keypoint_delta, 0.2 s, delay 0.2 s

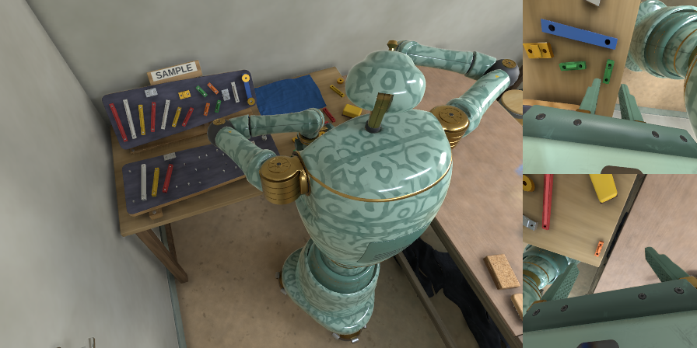R 436 945 937, -1 100 1, 60 0 80, 110. L 118 1038 735, 0 100 -1, 24 -1 -97, 31. Base. Camera 1120, -4 84 54, 100 5 0

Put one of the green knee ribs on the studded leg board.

R500500500 L500522499502499500501499500 B500500500
